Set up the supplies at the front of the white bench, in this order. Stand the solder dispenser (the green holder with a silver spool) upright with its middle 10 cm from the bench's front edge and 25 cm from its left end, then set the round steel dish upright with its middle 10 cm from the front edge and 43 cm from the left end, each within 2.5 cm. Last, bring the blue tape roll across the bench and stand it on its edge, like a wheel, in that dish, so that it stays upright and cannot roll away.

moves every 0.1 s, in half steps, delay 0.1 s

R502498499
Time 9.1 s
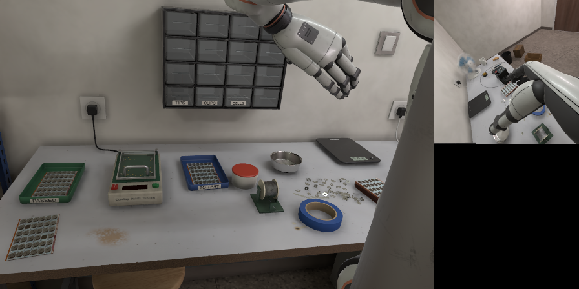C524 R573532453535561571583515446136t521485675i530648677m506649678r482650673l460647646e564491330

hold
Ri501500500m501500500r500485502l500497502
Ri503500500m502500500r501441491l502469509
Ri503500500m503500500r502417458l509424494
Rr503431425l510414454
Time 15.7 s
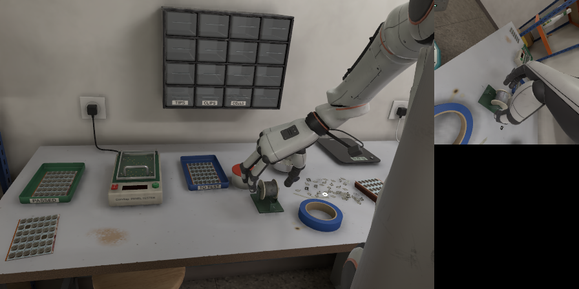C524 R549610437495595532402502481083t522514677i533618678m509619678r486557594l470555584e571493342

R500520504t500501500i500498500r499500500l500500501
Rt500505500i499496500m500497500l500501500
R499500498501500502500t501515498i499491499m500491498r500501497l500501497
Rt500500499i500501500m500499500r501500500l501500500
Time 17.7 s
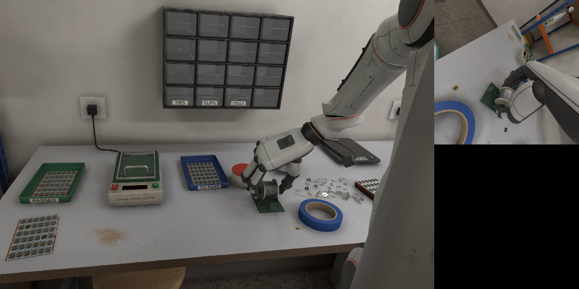C524 R548615439494595532402500480051t521526676i534598678m509598677r486558585l470558576e572494346

hold
Rr500501497l500501497
R499496498t501530494r499502498
hold
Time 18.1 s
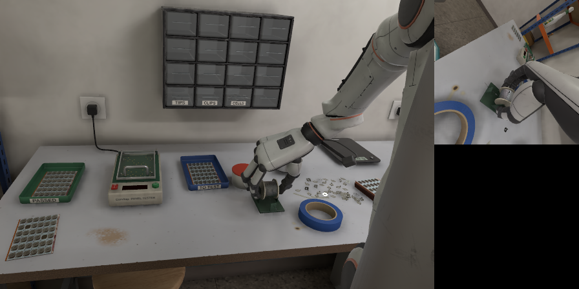C524 R548615439494595532402500480051t521526676i534598678m509598677r486559581l469559574e572494346

hold
R501494497
R499478498
R497460497
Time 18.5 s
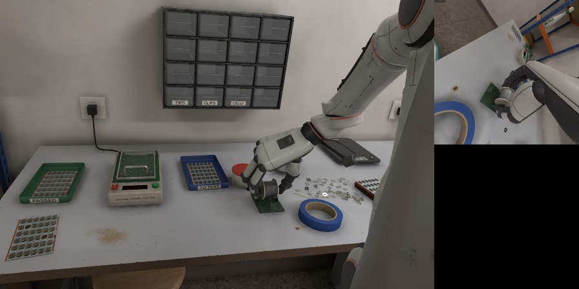C524 R548615439494595532402501480051t521526676i534598678m509598678r486560580l469559572e572494346

R484438494
R468426485
R442438475
R419464467
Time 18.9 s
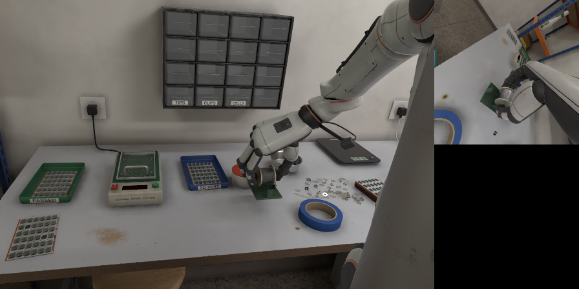C524 R543602437494594532402501480051t521526676i534598678m509598678r486560580l469559572e570492338

R406484462
R404490462
R404492462
R403494461
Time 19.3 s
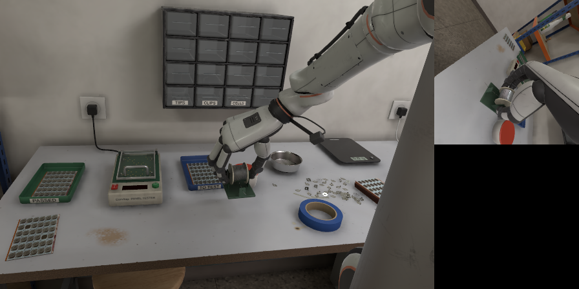C524 R519599428496595532402502481051t521526676i534598678m509598678r486560580l469559572e567491328

R404494462
R406494462
R406492462
R404492462
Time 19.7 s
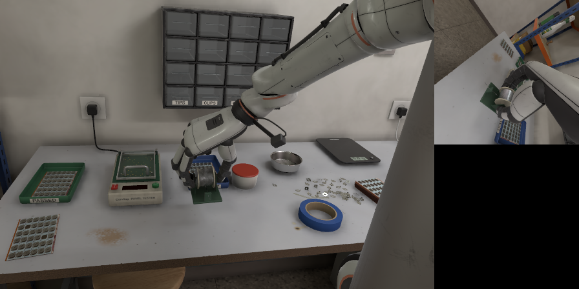C524 R501599421496595532402502481051t521526676i534598678m509598678r486560580l469559572e567491325

R404494462501498502500
R404494462
R404492462
R406492463
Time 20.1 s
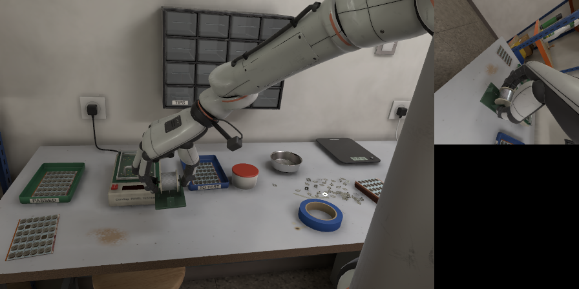C524 R476598412496595532402503480051t521526676i534598678m509598678r486560580l469559572e564491327

R406494463
R405494464
R404496462
R406504463
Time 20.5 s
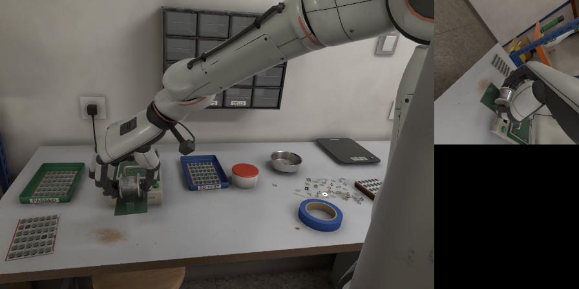C524 R458598405496595532402502480051t521526676i534598678m509598678r486560580l469559572e560492330

R417520468
R430536473
R456548484
R479550491
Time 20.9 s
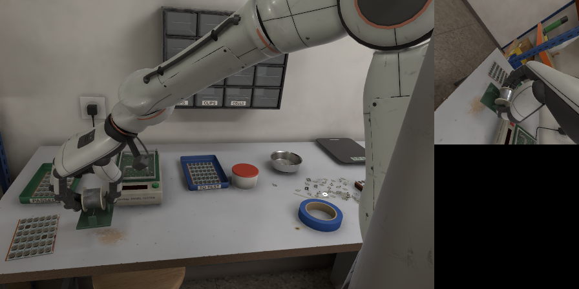C524 R440605399496595532402502480051t521526676i534598678m509598678r486560580l469559572e550494335

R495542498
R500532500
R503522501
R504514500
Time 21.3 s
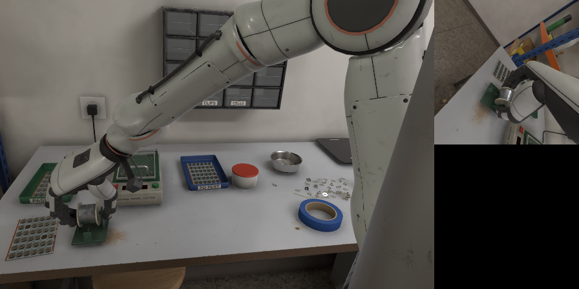C524 R438615398495595532402501480051t521526676i534598678m509598678r486560580l469559572e544496339

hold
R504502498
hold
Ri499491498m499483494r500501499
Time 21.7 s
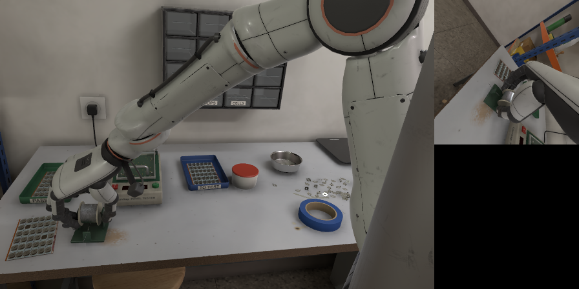C524 R438616398494595532402501480042t522531676i533590676m509599678r486560580l469559572e544496339

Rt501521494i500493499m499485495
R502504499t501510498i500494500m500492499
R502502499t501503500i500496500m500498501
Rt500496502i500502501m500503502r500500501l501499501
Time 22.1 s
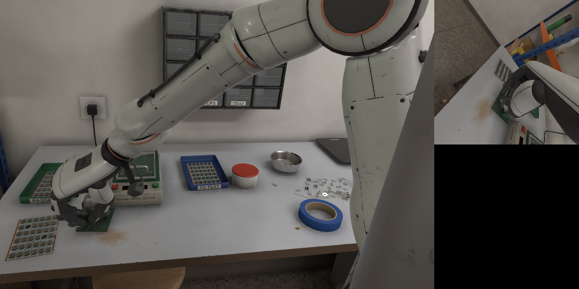C524 R439616398494595532402501480000t523558670i532578674m508579673r486561580l469559572e544496339

Rt499479506i502512504m500512505r500498505l501498504
Rt498483506i502514504m501513505r500497512l501497511
Rt499481504i501516502m501515503r500497511l501497510
Rt500486501i500515500m500515500
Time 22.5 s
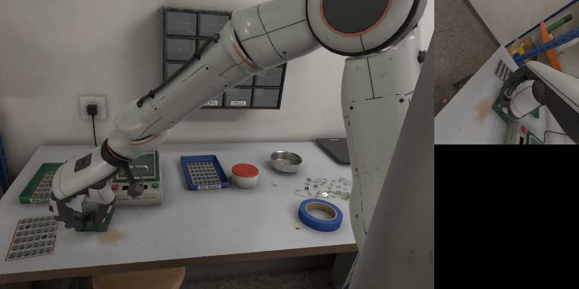C524 R438616398494595532402501480034t521538677i534593678m509594678r486557590l470556582e543496339

Rt500484500i500517500m500516500r500500503l500500502
Rt500484500i500517500m500517500r500500502l500500501
Rt500488500i500512500m500512500
hold
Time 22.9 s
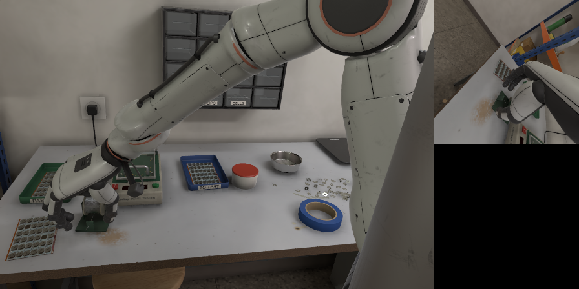C524 R438616398494595532402501480070t521521677i534612678m509612678r486557594l470555584e543496339

hold
hold
hold
R502498504500502500500
R499498518500508500500
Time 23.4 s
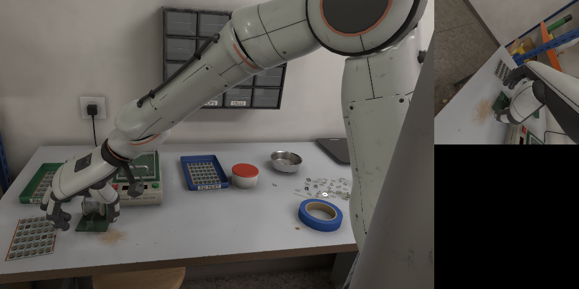C524 R439616398494595532402501480078t521517677i534616678m509616678r486557594l470555584e544496339

R497496534500512500500
R497494540500514500500
R497494540501512502500
R499496533501508502500
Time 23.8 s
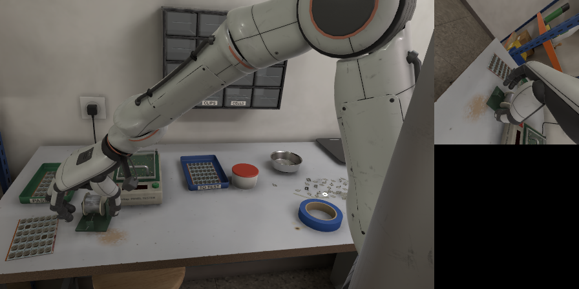C524 R438615407497595532401501490078t521517677i534616678m509616678r486557594l470555584e541497342

R500496526
R501496513502500499500
hold
hold
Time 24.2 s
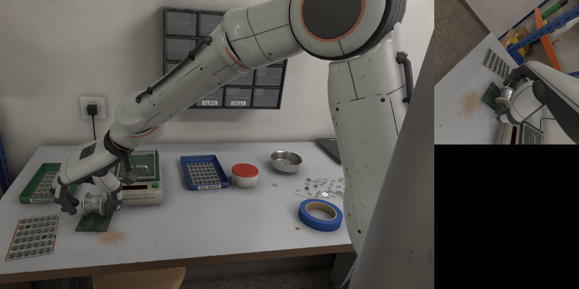C524 R438615410498595532400501491078t521517677i534616678m509616678r486557594l470555584e540498343

hold
hold
Rt500505500i500497500m500497500
Rt500511500i500491500m500491500
Rt500513500i500488500m500488500
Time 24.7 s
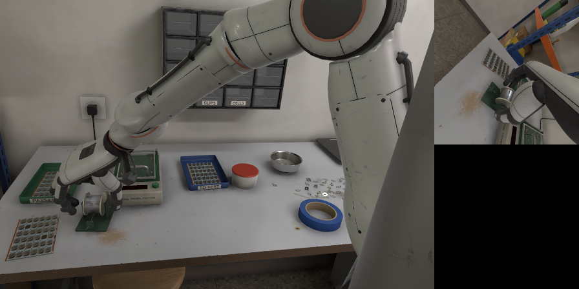C524 R438615410498595533400501491077t521518677i534615678m509616678r486557594l470555584e540498343

Rt500511500i500488500m500488500
Rt500498500i500488500m500488500
Ri500501500m500492500
Rt501512498i499496499m500497498r500500498l501500499
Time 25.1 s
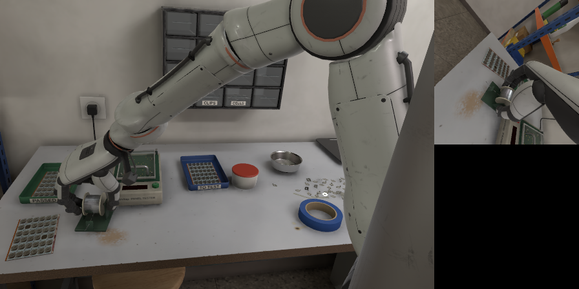C524 R438615410498595533400501491055t521526677i534603678m509602678r486557594l470555584e540498343

Rt502528495i499494498m500495497r500500496l501501496
Rt502535492i498487497m499491496r500500496
Rt501530493m499488496r500500496l501501496
Rt501529493i498483497m499485496r500500496l501501497
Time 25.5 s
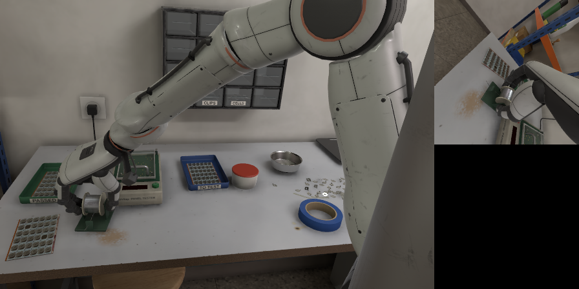C524 R438615410498595533400501491051t522530676i533603678m509602678r486557590l470556581e540498343

Rr500500496l501501497
Rr500501496l500501497
R501494497r500501496l500500497
R502482490t501530493r500501496l500501497
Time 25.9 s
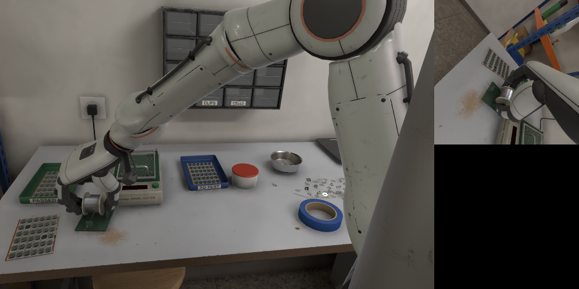C524 R438615410498595532400501491051t522530676i533602678m508601678r486558585l470558577e541498343

R504470483500498500500
R505466470500492500500r499501497l500501497
R505472456500488500500
R505490456500488500500r499502498l500501498
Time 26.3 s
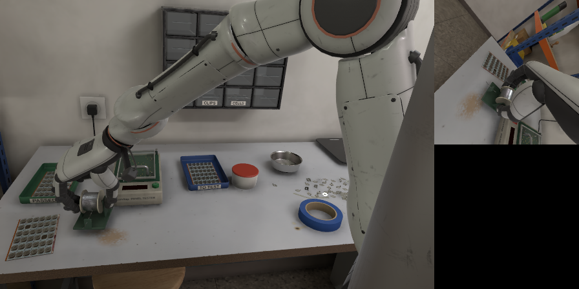C524 R438611405497595532401501487051t522530676i533602678m508602678r486558581l469559573e544496339

R506504463500490500500
R503516477500494500500
R504518490m500485495r500502499
R504516498
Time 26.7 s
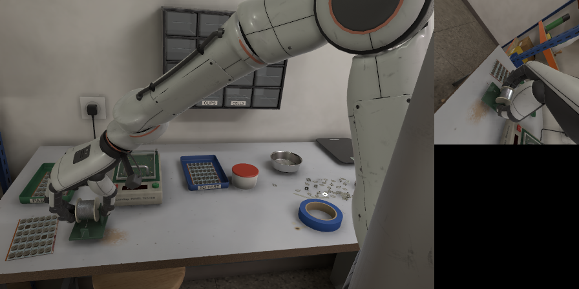C524 R438612399495594533402501481051t522530676i533602678m508602678r486560580l469560572e545496338

R502510499
R502504499
hold
hold
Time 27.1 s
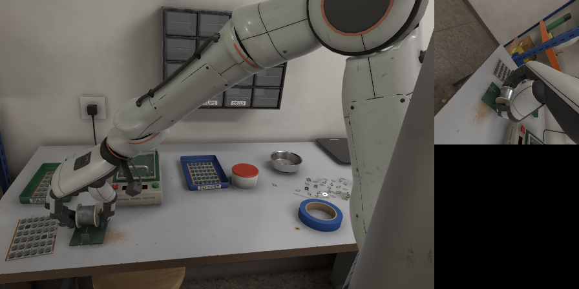C524 R438615399495595532402501481051t522530676i533602678m509602678r486561579l469560572e544496339

hold
R502494499500500500500
hold
R502496499
hold
R502498499t500524495i499487497m500488496
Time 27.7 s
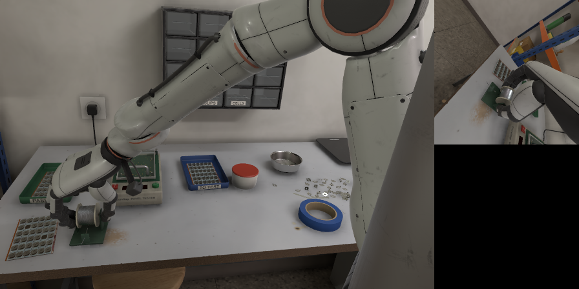C524 R438615399495595532402501481051t522530676i533602678m509602678r486561579l469560572e544496339

R502500499t500509499i500495499m500495499
Rt500499500i500501500m500501500
Ri500502500
Rt500500499i500503500m500502500
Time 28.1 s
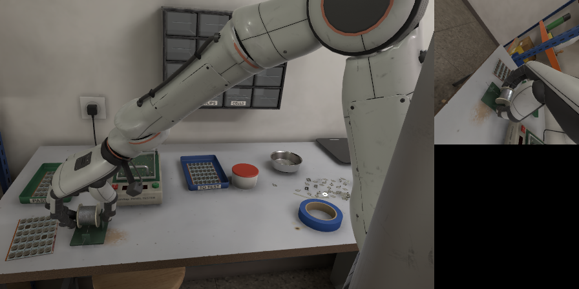C524 R438615399494595532402501481055t522526677i534603678m509603678r486561579l469560572e544496339

Rt500500499i500503500m500503500
Rt500497500i500506500m500506500r500499501l500499501
Rt500491500i500510500m500510500r501498506l500498505
Rt500484500i500513500m500514500r501498505l501496506
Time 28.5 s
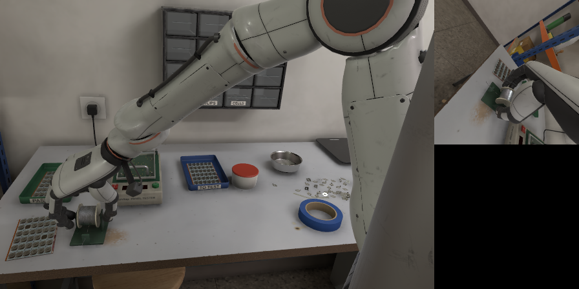C524 R438615399494595532402501481062t522524676i534608678m509607678r486560580l469559572e544496339

Rt500483500i500515500m500516500r500498509l501498507
Rt500484500i500516500m500517500r499499506l501499503
Rt500485500i500517500m500517500r499500505l501500502
Rt500485500i499513500m500517499r499500503l500500502
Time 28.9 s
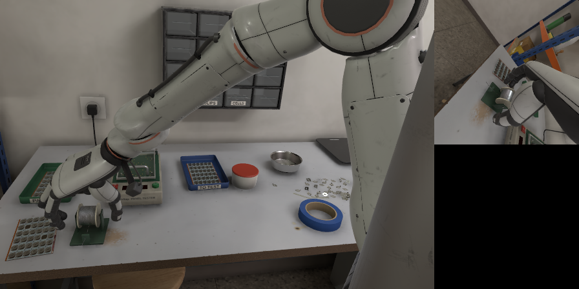C524 R438615399495595532402501481103t521504677i534628678m509628678r486558589l469556580e544496339

Rt500484499i499513500m500517499r500500503l500500504
Rt500489499i500509500m500513500l500500502
Rt500494499r500499502l501500502
Ri500505499l501500502
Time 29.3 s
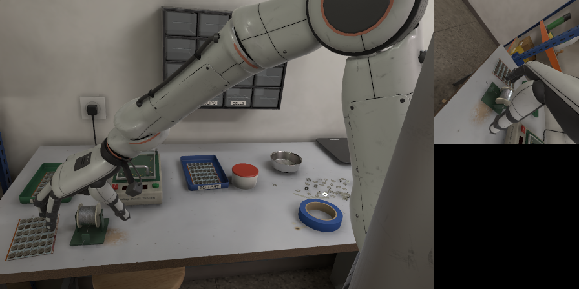C524 R438615399495595532402501481136t521485675i533645678m509648678r486558592l469556583e544496339

hold
Ri500503499
hold
R503496497
R503480492
R503462488
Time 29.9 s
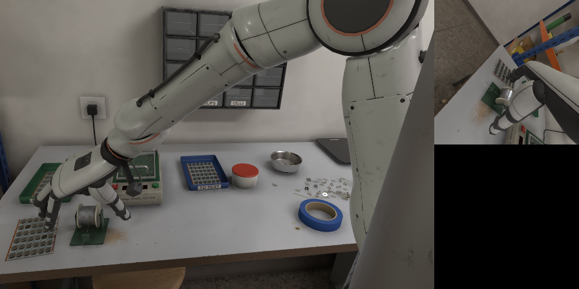C524 R438615398495595532402501481136t521484675i533648677m509649678r486557594l470556585e544496339

R505438481500502500500
R507424475500504500500
R526424489502510499500
R551436513502514499500
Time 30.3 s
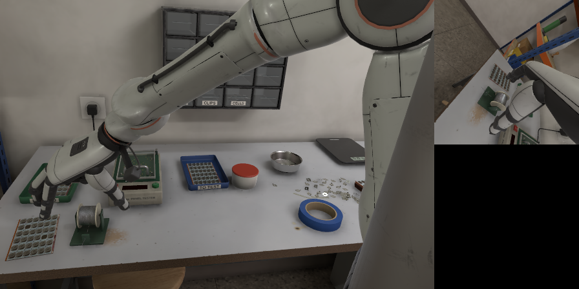C524 R439603394495594532402500483136t521484675i533648677m509649678r486557594l470556585e551493333

R572458537502514499500
R583480554502512499500
R592496563499510498500
R591500566499510498500
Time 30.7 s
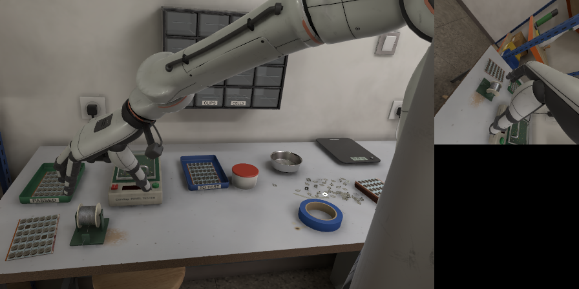C524 R456593403498594534400500493136t521484675i533648677m509649678r486557594l470556585e563491326

R591502566501512497500
R591502566503512497500
R591500566504512498500
R591500566504512498500
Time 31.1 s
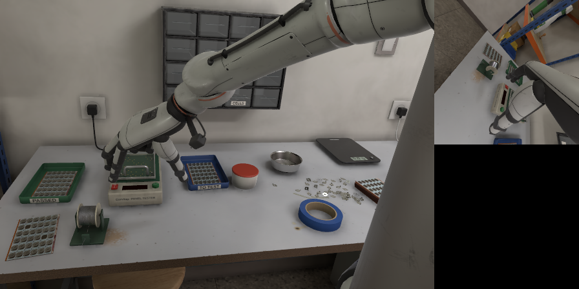C524 R475594417501594535400500501136t521484675i533648677m509649678r486557594l470556585e566491324

R591500566501512497500
R592500568501512497500
R591502566503512497500
R591502566503512497500
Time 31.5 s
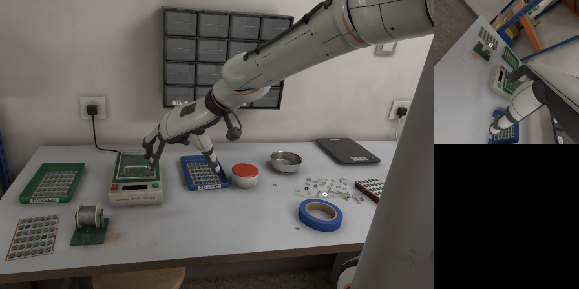C524 R493593429503594535400500509136t521484675i533648677m509649678r486557594l470556585e567491325

R590500564504512498500
R591500566502514499500
R591500566501514497500
R588500565503512497500
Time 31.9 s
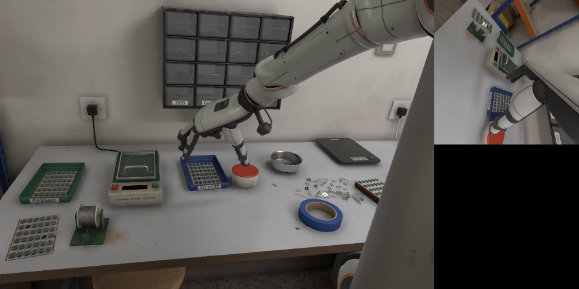C524 R515594445507593536402500519136t521484675i533648677m509649678r486557594l470556585e566491330

R589500567504512498500
R591500566504512498500
R590500564503512497500
R590500564502512499500
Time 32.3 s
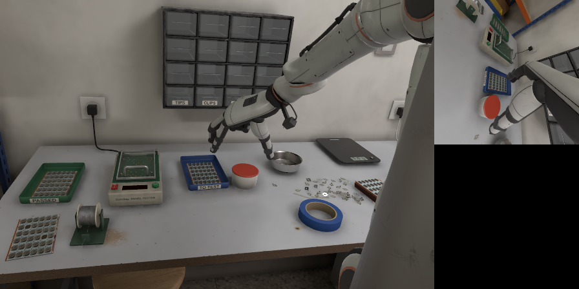C524 R534594460510593536404500527136t521484675i533648677m509649678r486557594l470556585e567493339

R588504565502512499500
R586510566504512498500
R582520565504512498500
R578532562503512497500
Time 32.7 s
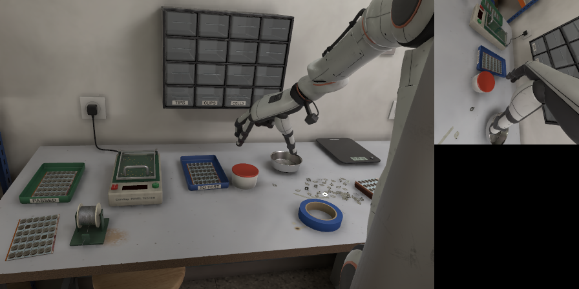C524 R551595472513592536406500534136t521484675i533648677m509649678r486557594l470556585e570495347

R565540555503512497500
R549540544504510498500
R532534530504508498500
R519524518
